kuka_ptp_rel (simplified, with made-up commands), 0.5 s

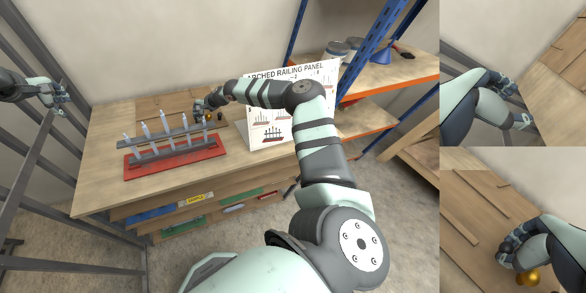R joints 106 39 53 72 24 -5 -39, 677 -242 53, 7 34 -94, 100 -5 6, 19, tips 13 21 104, 17 53 106, 3 52 105, -10 47 102. L joints 144 5 10 74 0 -26 -10, 673 146 272, 14 -8 -99, -97 20 -15, 46, tips 13 -10 104, 18 -68 105, 3 -68 105, -11 -69 102. Torso joints 698. Base. Head -30 52. Camera 122 -39 575, 53 -31 -79, -50 -86 0

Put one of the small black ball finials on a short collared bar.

R: PTP_REL {A1 5.18, A2 -3.40, A3 4.11, A4 -1.22, A5 5.89, A6 -5.42, A7 1.08}
R: GRIP(3.7)
R: SET_thumb({thumb_x 0.0, thumb_y 3.2, thumb_z -1.1})
R: SET_index({index_x -0.3, index_y -3.0, index_z -1.6})
L: PTP_REL {A1 -0.09, A2 0.00, A3 0.00, A4 -0.10, A5 -0.01, A6 -0.02, A7 -0.01}
